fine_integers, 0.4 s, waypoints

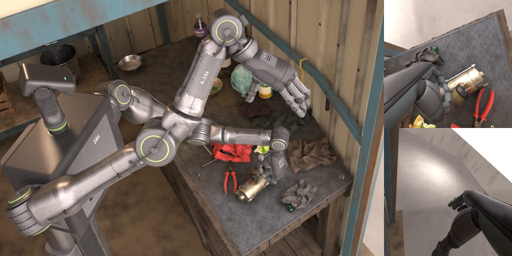R 703 97 907, 0 0 -100, 100 0 0, 114, tips 18 -13 147, 25 124 148, 5 125 149, -15 125 145, -33 123 122. L 546 504 101, -67 23 -71, -64 30 71, 0, tips 21 -45 127, 22 -64 129, 8 -53 75, -12 -51 67, -26 -50 61. Camera 902 -801 1727, -32 64 -70, 94 33 -13
70328,9699,90689,-22206,-22217,43,11420,1774,-1265,14698,2510,12408,14843,469,12464,14913,-1493,12508,14473,-3343,12295,12239,54622,50424,10108,13988,-21191,-8352,0,2136,-4484,12747,2225,-6449,12904,778,-5341,7459,-1209,-5125,6655,-2601,-4960,6074

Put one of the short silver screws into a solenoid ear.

70355,9728,90680,-22204,-22219,20,11420,1774,-1264,14699,2510,12407,14843,469,12463,14914,-1494,12507,14473,-3343,12294,12240,54334,50518,10108,14293,-21777,-7733,0,2122,-5275,12372,2353,-5694,12476,775,-5354,7541,-1245,-5106,6701,-2593,-4948,6122
